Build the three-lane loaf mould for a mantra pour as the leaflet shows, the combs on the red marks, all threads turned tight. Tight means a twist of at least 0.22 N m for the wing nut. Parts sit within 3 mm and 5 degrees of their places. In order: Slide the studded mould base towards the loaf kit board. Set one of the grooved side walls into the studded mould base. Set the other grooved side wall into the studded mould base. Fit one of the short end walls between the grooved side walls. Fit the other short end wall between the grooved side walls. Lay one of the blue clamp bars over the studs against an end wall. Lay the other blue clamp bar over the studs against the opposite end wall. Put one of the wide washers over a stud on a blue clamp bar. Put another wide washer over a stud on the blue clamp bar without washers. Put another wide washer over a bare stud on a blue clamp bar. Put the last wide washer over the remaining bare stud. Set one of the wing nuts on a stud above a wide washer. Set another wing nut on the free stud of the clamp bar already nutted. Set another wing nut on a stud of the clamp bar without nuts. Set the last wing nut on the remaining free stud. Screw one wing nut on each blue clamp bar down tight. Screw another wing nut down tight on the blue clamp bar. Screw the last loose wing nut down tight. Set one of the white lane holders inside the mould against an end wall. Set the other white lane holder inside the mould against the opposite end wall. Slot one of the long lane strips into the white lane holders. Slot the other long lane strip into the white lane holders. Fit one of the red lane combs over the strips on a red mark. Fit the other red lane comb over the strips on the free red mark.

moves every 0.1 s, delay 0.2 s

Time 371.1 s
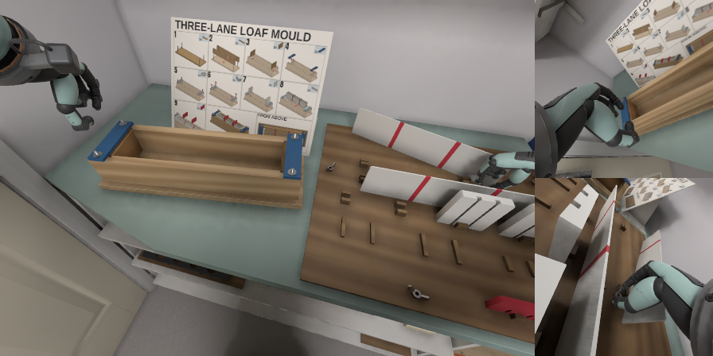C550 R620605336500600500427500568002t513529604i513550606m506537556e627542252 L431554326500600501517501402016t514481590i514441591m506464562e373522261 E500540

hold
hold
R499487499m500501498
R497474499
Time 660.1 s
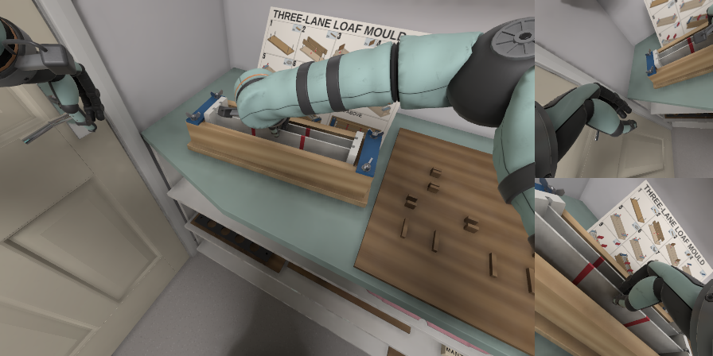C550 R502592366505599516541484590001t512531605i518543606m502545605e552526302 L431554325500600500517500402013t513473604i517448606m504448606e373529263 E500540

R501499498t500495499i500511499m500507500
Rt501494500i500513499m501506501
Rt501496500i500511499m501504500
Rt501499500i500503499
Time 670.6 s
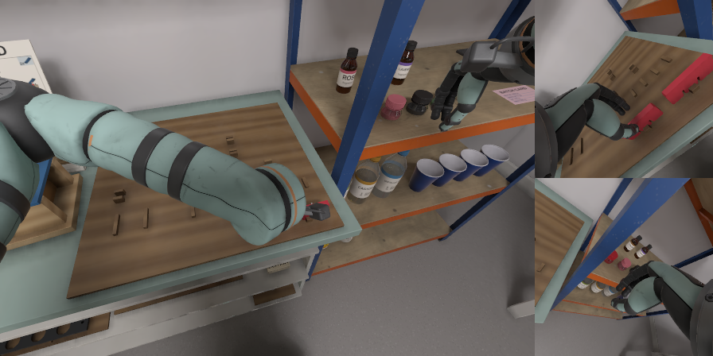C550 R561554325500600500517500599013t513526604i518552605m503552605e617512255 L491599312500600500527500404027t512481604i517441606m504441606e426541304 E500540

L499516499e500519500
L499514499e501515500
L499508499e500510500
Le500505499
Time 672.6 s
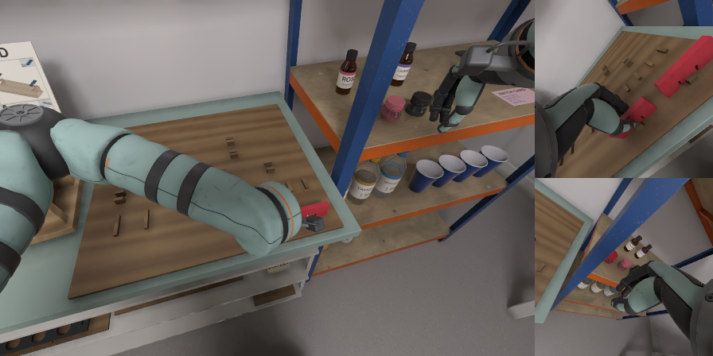C550 R561555325500600500517500599013t513526604i518552605m503552605e617512256 L491607312500600500527500404006t513472604i518453605m504453605e426548304 E500540

L499482499m500504498
L499483499
L500489499
L500495499
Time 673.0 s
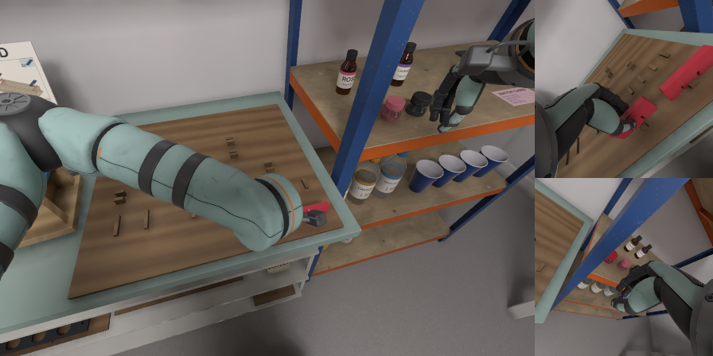C550 R561555325500600500517500599013t513526604i518552605m503552605e617512256 L491601312500600500527500404006t513472604i518453605m504453605e426542304 E500540

hold
hold
L498486499
L497471499500499500500e496482498
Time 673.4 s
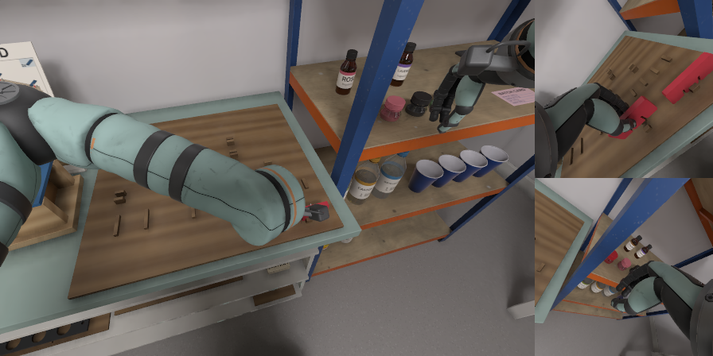C550 R561555325500600500517500599013t513526604i518552605m503552605e617512256 L491600312500600500527500404006t513472604i518453605m503453605e426542304 E500540

L492457499500497500500e493469494
L483448501500495501500e485454488
Re499502503 L466450503500490501500e473449479
L450459504500484500500e462452471
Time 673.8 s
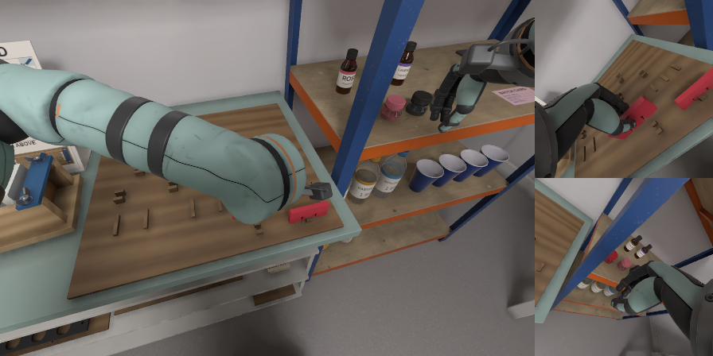C550 R561554325500600500517500599013t513526604i518552605m503552605e617512255 L487582312500600500531500405006t513472604i518453605m503453605e422526301 E500540

L439473505501480500500e457467469
L434487505500479501500
L432495506500478501500
L431498506500477501500
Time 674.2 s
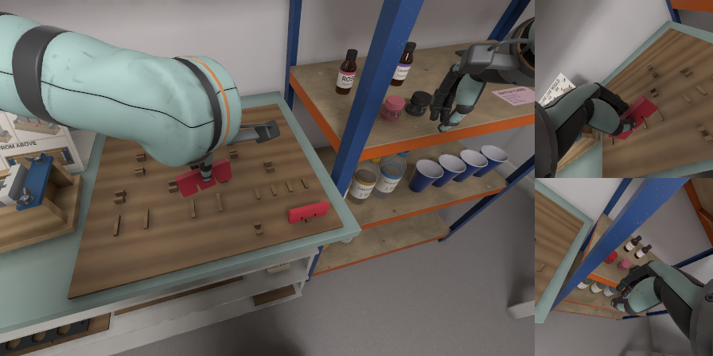C550 R561554325500600500517500599013t513526604i518552605m503552605e617513256 L463570315500600500556500417006t513472604i518453605m503453605e403512288 E500540

L431499505500477501500
L430499503500477502500
L430499502500477502500e465511467
L431499501501478501500
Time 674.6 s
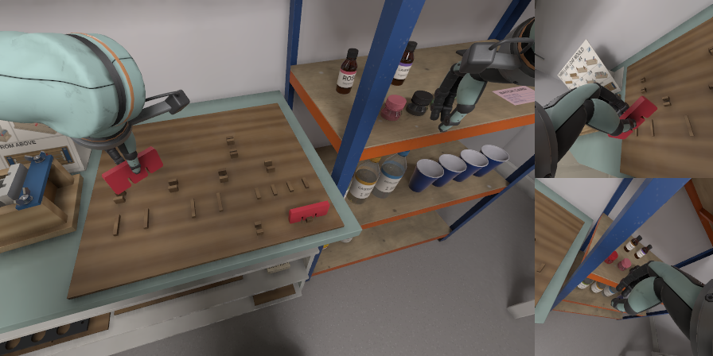C550 R561554325500600500517500599013t513526604i518552605m503552605e617513255 L437570317500600500578500437006t513472604i518453605m503453605e389512276 E500540

L430500500501478502500
L430500499500477502500
L431499498500477502500
L431499496500477502500
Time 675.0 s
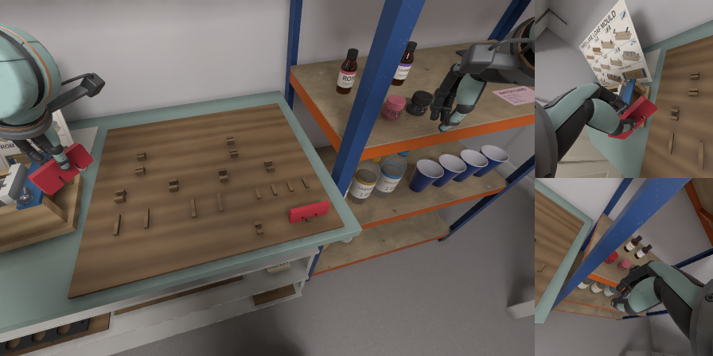C550 R561554325500600500517500599013t513526604i518552605m503552605e617513256 L403570318499600500595501470006t513472604i518453605m503453605e374518258 E500540

L431499495500478502500
L430499494500478501500
L430499494500477502500
L432500494500478502500
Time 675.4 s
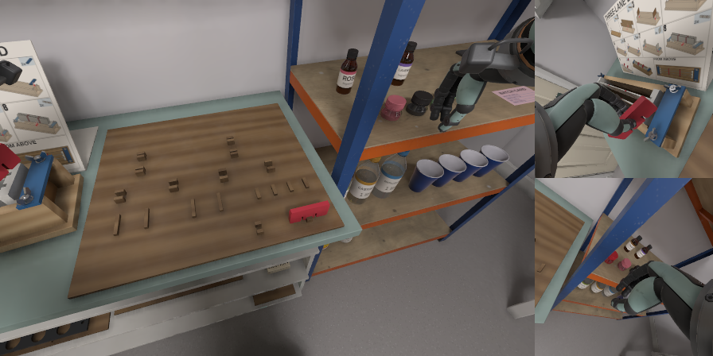C550 R561554325500600500517500599013t513526604i518552605m503552605e617513256 L373570316499600499600501503006t513472604i518453605m503453605e369522248 E500540

L440507494500481502500
L451514495500484502500
L470518496500490502500
L488518497
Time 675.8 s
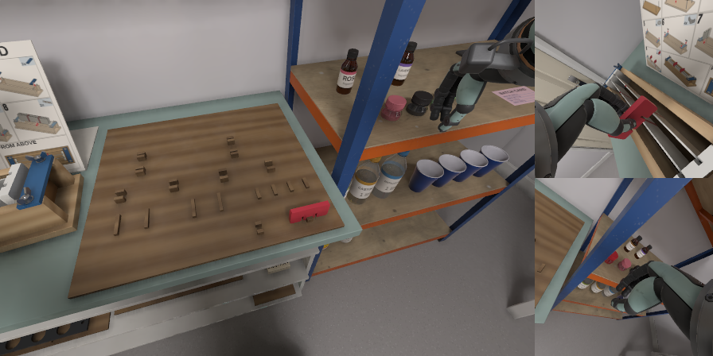C550 R561554325500600500517500599013t513526604i518552605m503552605e617513256 L348574314498600498595502532006t513472604i518453605m503453605e368524248 E500540

L497511498
hold
hold
L501498499i499507497
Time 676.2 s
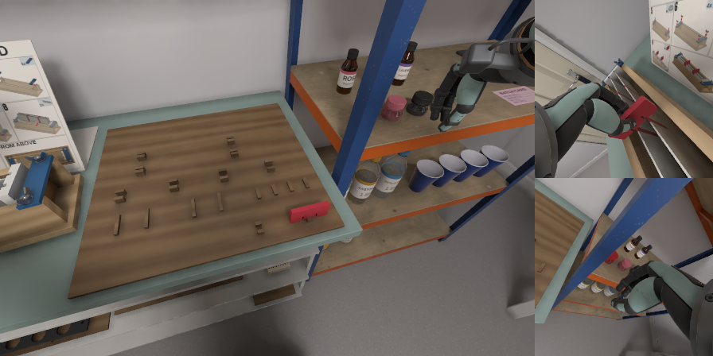C550 R561554325500600500517500599013t513526604i518552605m503552605e617513256 L344579314497600498594503535006t513472604i518453605m503453605e368525248 E500540

hold
hold
hold
L501498499
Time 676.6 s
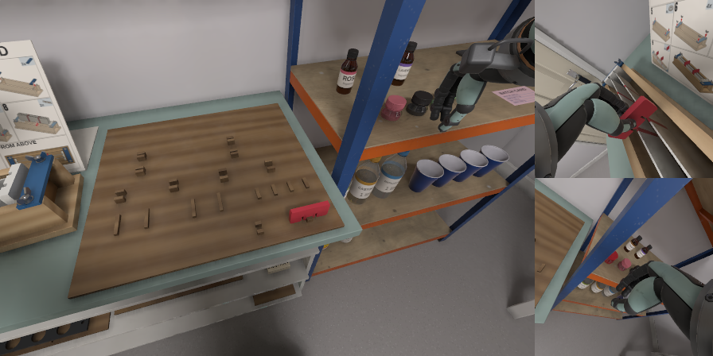C550 R561554325500600500517500599013t513526604i518552605m503552605e617513256 L344579314497600498594504535006t513472604i518454605m503453605e368525248 E500540

L502498499
hold
L502498499
hold
hold
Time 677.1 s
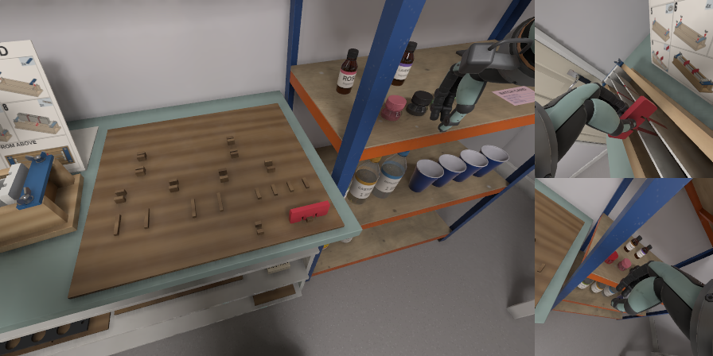C550 R561554325500600500517500599013t513526604i518552605m503552605e617513256 L345579314497600498594504535006t513472604i518454605m503453605e368525248 E500540

L500503498501499499500
L499507498501499498500
L499508498
L500507499
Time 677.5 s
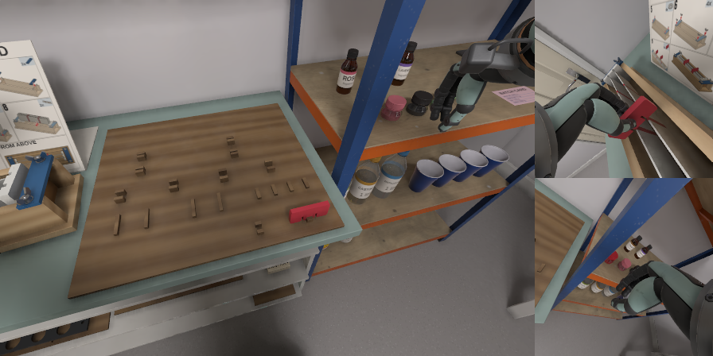C550 R561554325500600500517500599013t513526604i518552605m503552605e617513256 L345581314498600499593502536006t513472604i518454605m503453605e368525248 E500540

L501506499
L501505499
L501503498
hold
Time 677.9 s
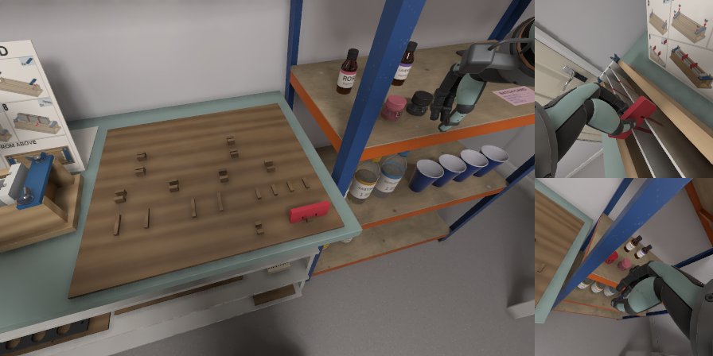C550 R561554325500600500517500599013t513526604i518552605m503552605e617513256 L344585314499600499593502536006t513472604i518454605m503453605e368526249 E500540

hold
hold
L500501498500501499500
L500504498500501498500
L500502498
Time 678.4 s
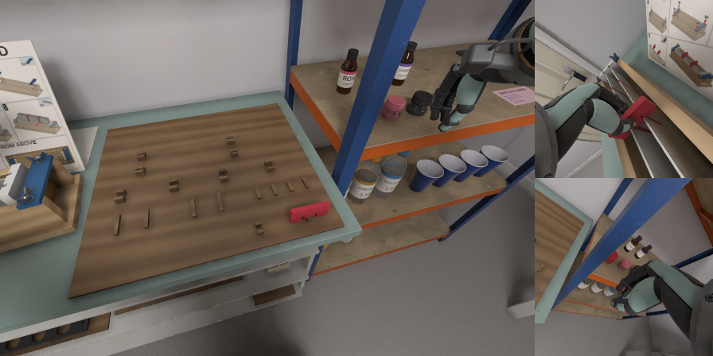C550 R561554325500600500517500599013t513526604i518552605m503552605e617513256 L344586314499600499593501536006t513472604i518454605m503453605e368526249 E500540

hold
hold
Lt500493498i500505498m500502499
Lt500498500i500502500m500501500
Lt500501500i500499500m500499500
